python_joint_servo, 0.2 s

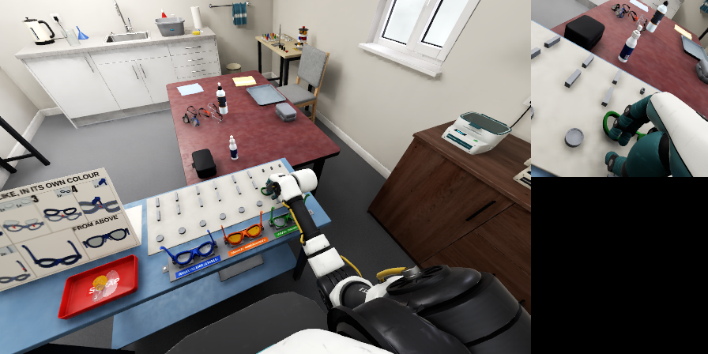R joints 12 11 94 19 -65 5, 525 -258 56, 7 20 -98, 100 -2 6, 14, tips 15 33 124, 23 63 125, 6 62 125, -10 40 66, -21 39 59. Torso joints 462. Base. Head -23 47. Camera 64 -35 714, 63 -26 -73, -39 -92 0
arm.servo_j([0.203, 0.189, 1.648, 0.339, -1.131, 0.084])
arm.gripper.move(0.014)
arm.move_thumb(0.015, 0.033, 0.124)
arm.move_index(0.023, 0.063, 0.125)
arm.move_middle(0.006, 0.062, 0.125)
arm.move_ring(-0.010, 0.040, 0.066)
arm.move_little(-0.021, 0.039, 0.059)
torso.move(0.462)
base.move(0.000, 0.000, 0.000)
head.move(-0.400, 0.822)

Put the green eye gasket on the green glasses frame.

arm.servo_j([0.269, 0.159, 1.535, 0.293, -1.069, 0.087])
arm.gripper.move(0.018)
arm.move_thumb(0.014, 0.030, 0.124)
arm.move_index(0.023, 0.062, 0.125)
arm.move_middle(0.006, 0.063, 0.125)
arm.move_ring(-0.010, 0.040, 0.065)
arm.move_little(-0.021, 0.040, 0.059)
